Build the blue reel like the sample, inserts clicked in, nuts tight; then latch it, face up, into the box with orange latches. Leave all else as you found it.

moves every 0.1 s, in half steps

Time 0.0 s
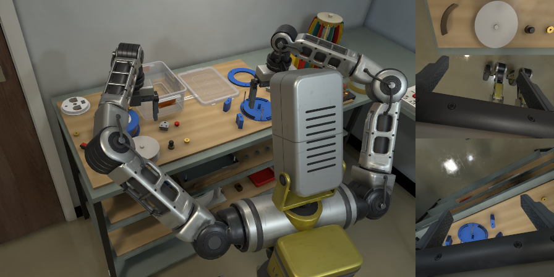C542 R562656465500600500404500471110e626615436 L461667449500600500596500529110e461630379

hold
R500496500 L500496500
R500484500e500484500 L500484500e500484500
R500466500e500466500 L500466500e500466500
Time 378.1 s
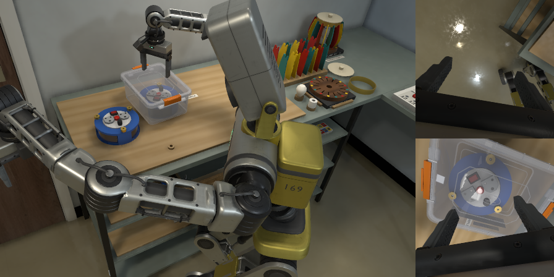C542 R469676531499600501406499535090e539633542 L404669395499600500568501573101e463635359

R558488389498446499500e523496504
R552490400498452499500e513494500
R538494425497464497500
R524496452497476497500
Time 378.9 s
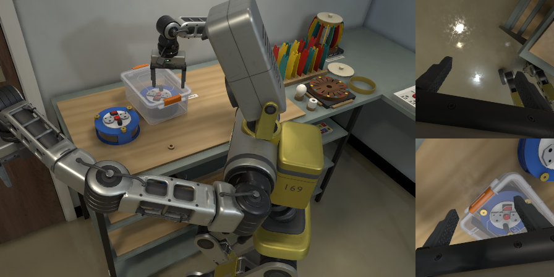C542 R481673508500600500400500496090e543632542 L404669395499600500568501573101e463635359

hold
hold
hold
hold
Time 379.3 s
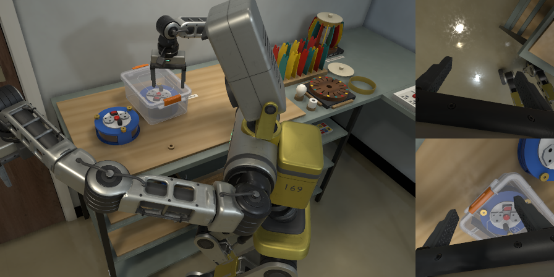C542 R481673508500600500400500496090e543632542 L404669395499600500568501573101e463635359

hold
hold
hold
hold
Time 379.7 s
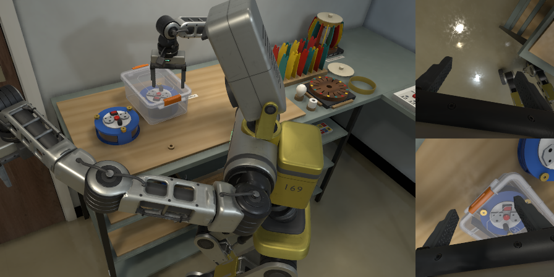C542 R481673508500600500400500496090e543632542 L404669395499600500568501573101e463635359

done
